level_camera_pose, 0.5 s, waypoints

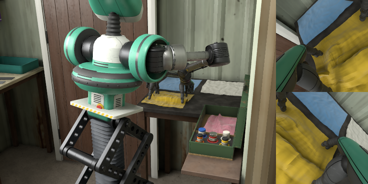R 239 691 1766, 0 100 -3, 25 3 97, 96, tips 15 -12 123, 24 106 124, 6 106 125, -10 40 66, -22 39 60. L 70 690 1835, -1 100 -3, -44 -3 -90, 96, tips 15 12 123, 24 -102 126, 7 -107 126, -10 -40 66, -21 -39 59. Base. Camera 1487, -1 34 94, 100 3 0
R560673691500600497525503597096t500500500i500500500m500500500r500500500l500500500 L517672709499600497456497410096t500500500i500500500m500500500r500500500l500500500 B500500500

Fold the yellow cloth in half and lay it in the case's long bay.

R560673692m500501500r499500501 L517673708i500496498m500501499r500500499
